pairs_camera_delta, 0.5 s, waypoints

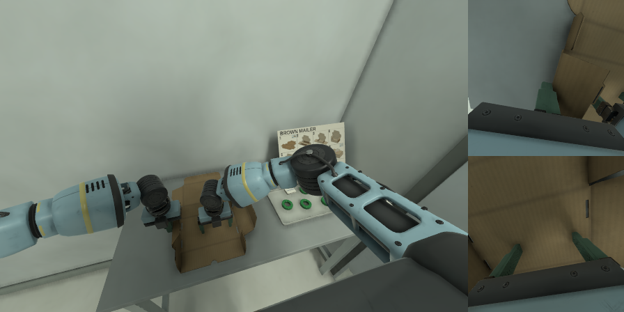R -71 286 633, 0 79 61, 97 -16 20, 100. L -235 265 573, 0 80 60, 97 -15 20, 0. Base. Head -15 37. Camera 627, 0 -79 -61

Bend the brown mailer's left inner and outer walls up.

R: position x=+0 y=+6 z=+5 | L: position x=-15 y=+2 z=-3 rotation rx=+0.1 ry=+0.0 rz=-0.2 grip=+1 | base forward=+0 left=+0 turn_left=+0.0 | head pan=+0.1 tilt=+0.0
